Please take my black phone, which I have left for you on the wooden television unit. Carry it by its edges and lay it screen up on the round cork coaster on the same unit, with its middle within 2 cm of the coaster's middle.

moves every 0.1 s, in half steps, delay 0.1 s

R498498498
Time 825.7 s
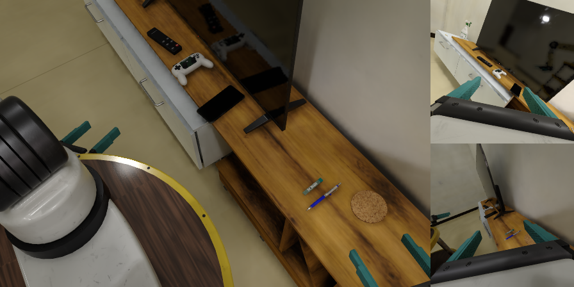C558 R571702311472528592596506528110e559603233 L403718403547522585587473459110e348625380

L512504507500502502500
L533512518498506506500
R500500500 L556522531497510510500
L574528540495512512500
L582530544495514514500
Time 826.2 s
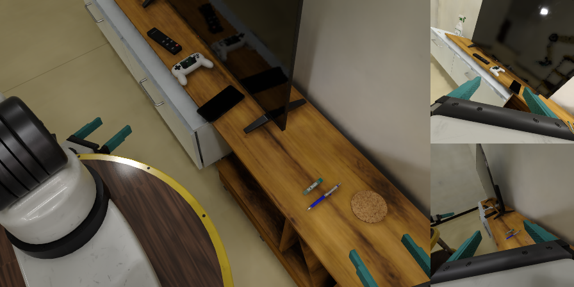C558 R571703311472528592596506528110e559602233 L412721409550526582586477455110e352626384

L582532544495514516500
L583534546495514516500
L583534546495514514500
L580534544495514514500
L580534544495516516500
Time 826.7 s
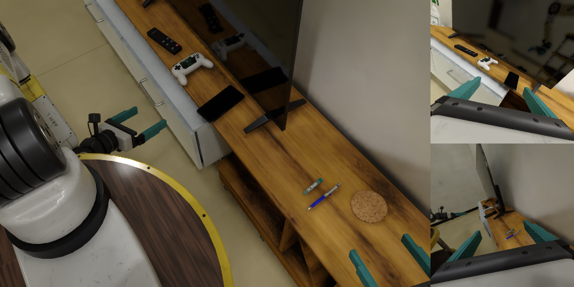C558 R571703311472528592596507528110e559602233 L435731422556537574582486444110e369626398

L581536546495514516500
L581538546495514514500
L576540544495514514500
L576542544495514516500
L570542540495514516500
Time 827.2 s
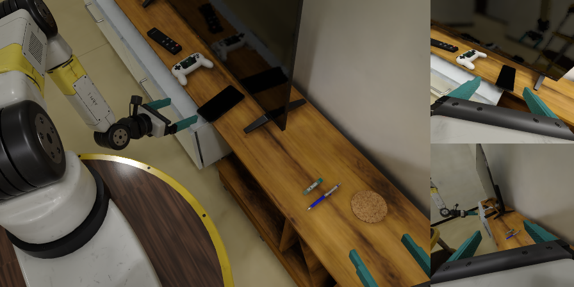C558 R571703311472528592596507528110e559602233 L458742435560549563575495434110e390626408

L562542537495512514500
L548538532495510510500
L535532524496508508500
L519522513498504506500
hold
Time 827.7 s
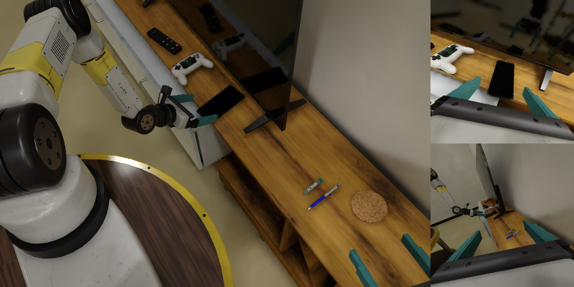C558 R571703311472528592596507528110e559602233 L472753444560557555568500426110e407628411

L498500500
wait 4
L498498498
hold
hold
L500500500
L511510509
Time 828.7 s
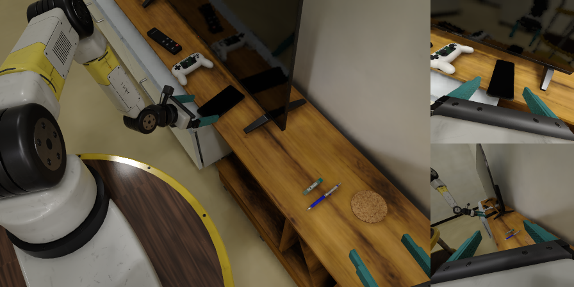C558 R571703311472528592596507528110e559602233 L472753444560558555568500426110e408629411

L523520519
L523526519
L519526515500500500487
L513520509
L506514506
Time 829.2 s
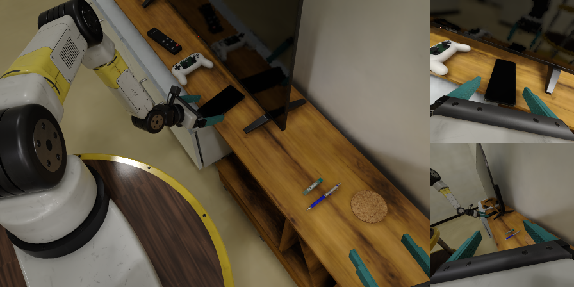C558 R571703311472528592596507528110e559602233 L477759448560558555568500426110e412635410

hold
L500500500
L500498498500500500460
L500498500500500500460
L498498500500500500460
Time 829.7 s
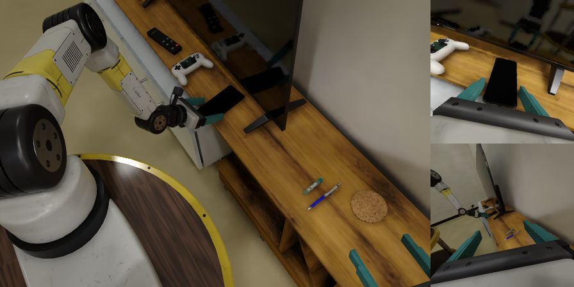C558 R571702311472528592596507528110e559602233 L478761448560558555568500426077e413637410

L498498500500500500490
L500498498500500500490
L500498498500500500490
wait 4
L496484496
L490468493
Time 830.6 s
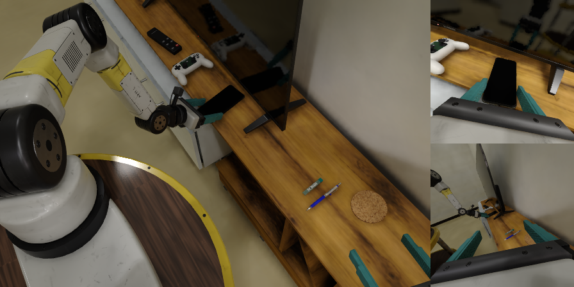C558 R571703311472528592596507528110e559602233 L478761448560558555568500426077e413637410

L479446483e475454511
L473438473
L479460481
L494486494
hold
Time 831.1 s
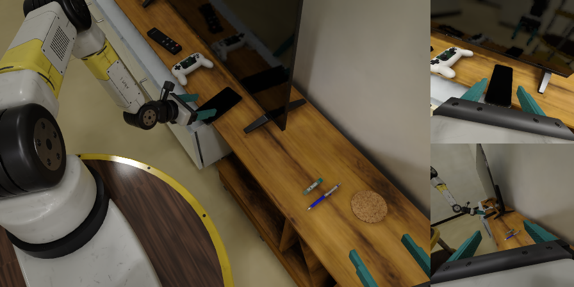C558 R571702311472528592596506528110e559602233 L473749444560558555568500426078e408625412

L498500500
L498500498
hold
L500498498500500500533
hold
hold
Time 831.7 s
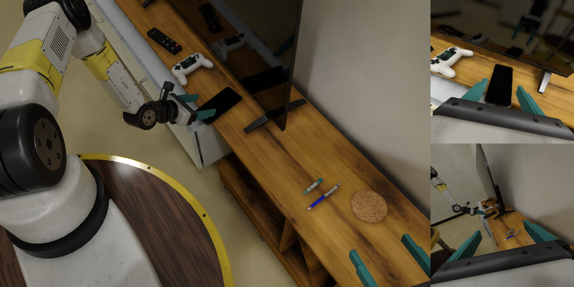C558 R571703311472528592596507528110e559602233 L473749444560558555568500426067e408625412

hold
hold
hold
hold
hold
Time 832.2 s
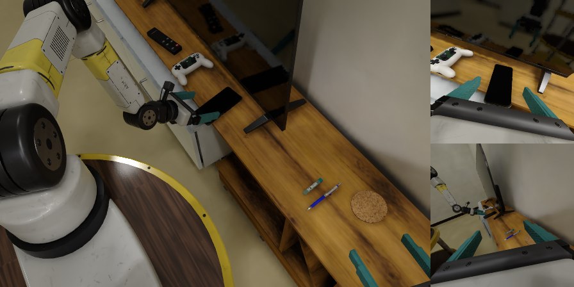C558 R571703311472528592596507528110e559602233 L473749444560558555568500426110e408625412

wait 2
L502520504
L507540510
L509546510
L508538508500500500487
L506528506
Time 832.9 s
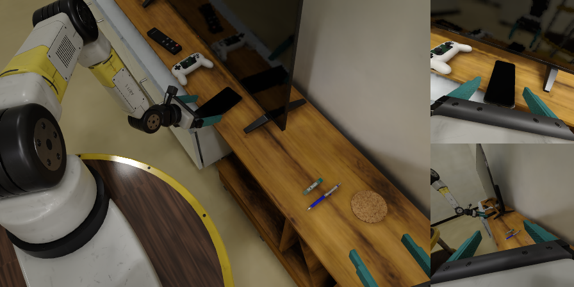C558 R571703311472528592596507528110e559602233 L474758446560558555567500426110e410632411

L504516504
L502508500
hold
L498498500
L498496500502500500460
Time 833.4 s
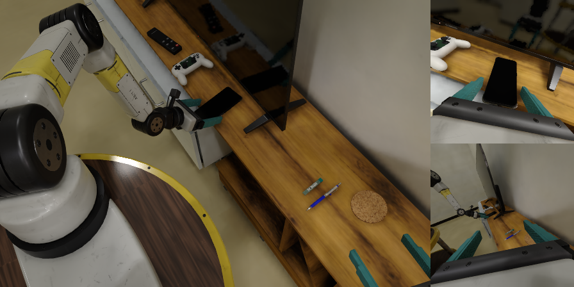C558 R571703311472528592596507528110e559602233 L475761447560558555567500426097e411637409

L498498500500500500460
L500500500500500500460
L500500500500500500490
L500500498500500500490
L500500498500500500490
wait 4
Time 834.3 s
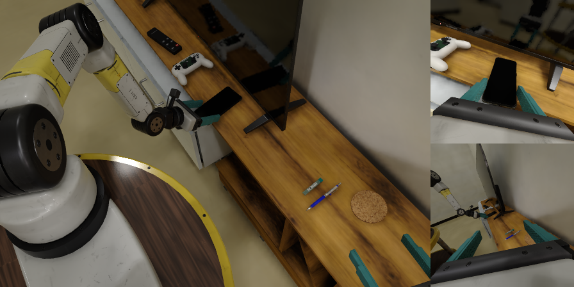C558 R571703311472528592596507528110e559602233 L475761447560558555567500426077e411637409

hold
L496484496
L489468491
L479446483
L473438475
L481456483
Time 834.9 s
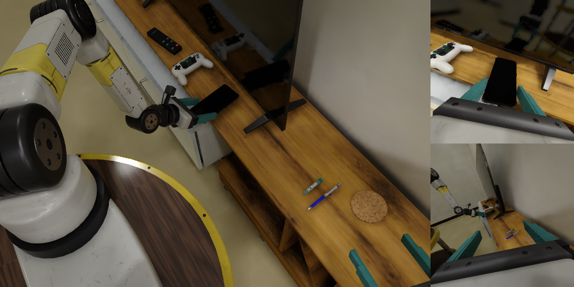C558 R571703311472528592596507528110e559602233 L472753444560559555568500426077e409630411

L494484492
hold
hold
hold
hold
L511486477502504498500
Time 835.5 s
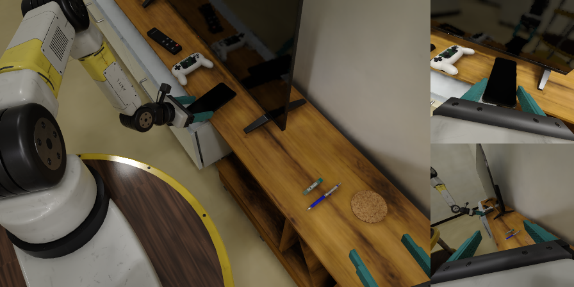C558 R571703311472528592596507528110e559602233 L471750442560559555567500426077e407625412

L526474453502508498500
L540468432500512500500e516482505
L550466417500516500500e522484505
L555470409500518498500e530492504
L557478407500518498500e538502502
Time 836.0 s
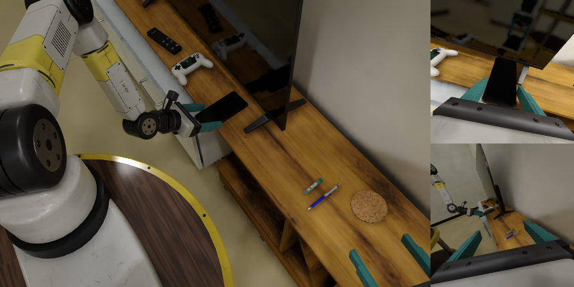C558 R571703311472528592596507528110e559602233 L480743426565558548559500420077e411621413

L559484409502516500500e544510500
L561490409502516500500e548516499
L563494411500516498500e552522495
L568498414500516498500e558524493
L572502416500518498500e564526491
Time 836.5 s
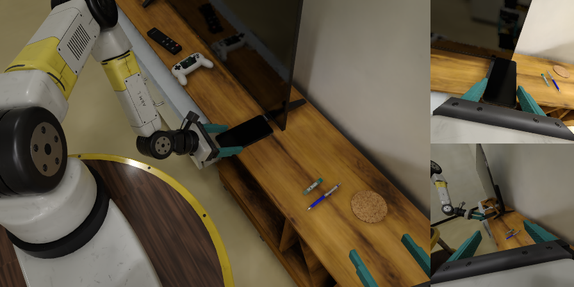C558 R571703311472528592596507528110e559602233 L497740401572558538546500411077e423624413

L574504420500518498500e567526486
L578504424500516500500e569524484
L585504431500516500500e571522480
L589506437500516498500e573518478
L591504445500516498500e575512476
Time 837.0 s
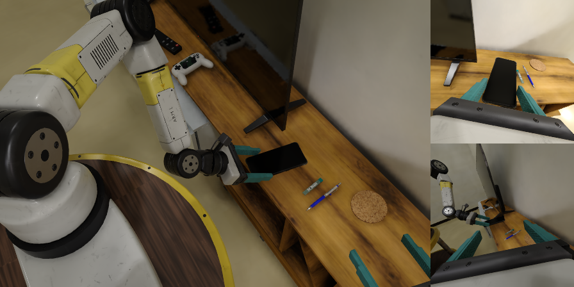C558 R571703311472528592596507528110e559602233 L520742381577558526532500405077e442631409

L596504453500516500500e573506474
L598504459500516500500e571504472
L598506463500516498500e568504468
L598506467500516498500e564506467
L600508467500516498500e560510463
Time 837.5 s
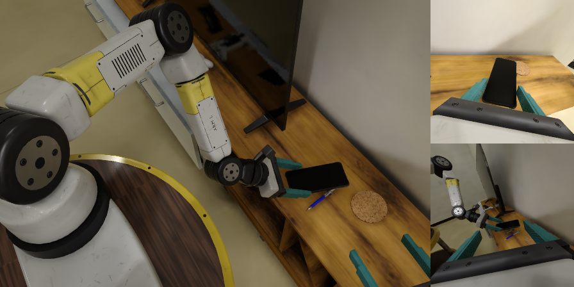C558 R571703311472528592596507528110e559602233 L547745369580558513517500401077e462633402

L598512467500516498500e560516459
L594520465500510500500e559524451
L590524465500504500500e557534445
L576530468e547540445
L559534475502500498500
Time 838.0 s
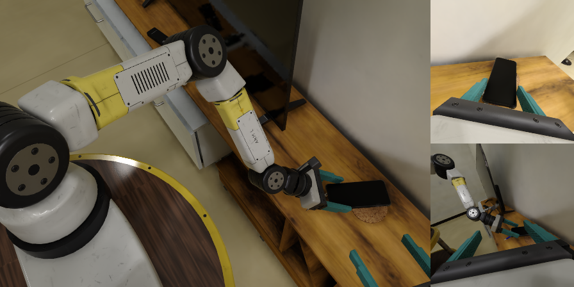C558 R571703311472528592596507528110e559602233 L574750359581559505507500400077e479637389

L535536484
L516532493500500498500
L504524498
L498514500
L498504500
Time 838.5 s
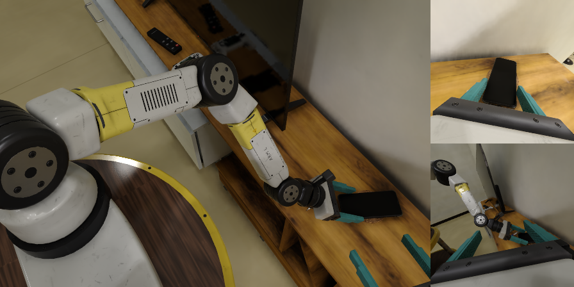C558 R571703311472528592596507528110e559602233 L582759356581558505506500400077e484647380

hold
hold
L498498500
hold
hold
hold
L498498500500500500522
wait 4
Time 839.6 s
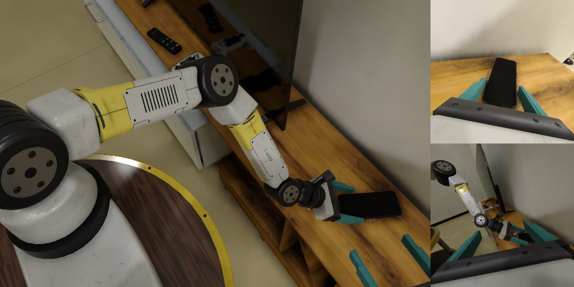C558 R571703311472528592596507528110e559602233 L582760356581558505507500400094e484647379

hold
L494490500500500500511
L482472499
L466454500
L448442499
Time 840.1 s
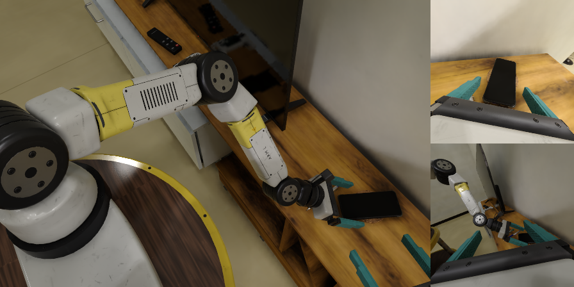C558 R571703311472528592596507528110e559602233 L580757356581558505507500400110e484645381

L436438495
L436446495e472458542
L448462497
L472482499
hold
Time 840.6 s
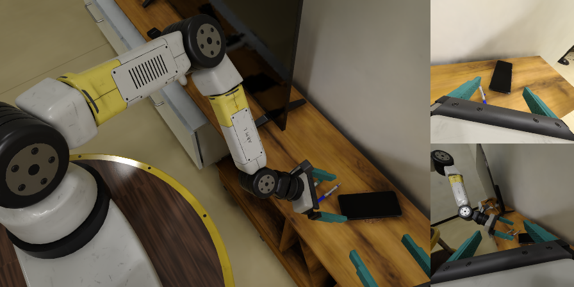C558 R571703311472528592596507528110e559602233 L565743355581559506507500400110e478632392

hold
hold
L498498498
hold
hold
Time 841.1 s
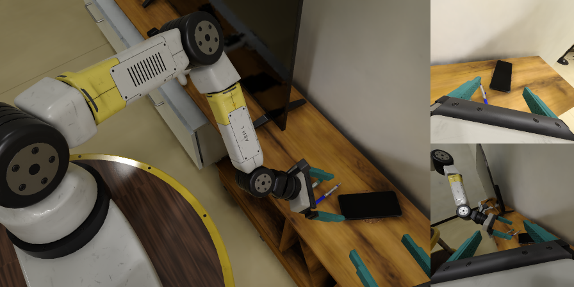C558 R571703311472528592596507528110e559602233 L564742355581558505507500400110e477632392

hold
hold
hold
hold
hold
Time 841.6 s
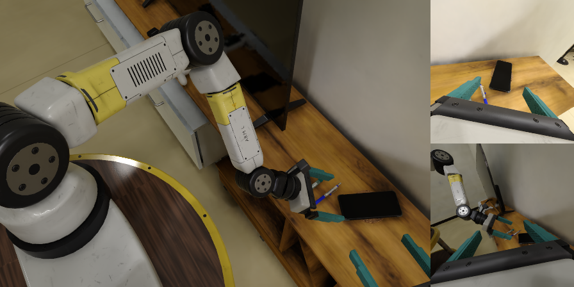C558 R571703311472528592596507528110e559602233 L564742355581558505507500400110e477632392

done
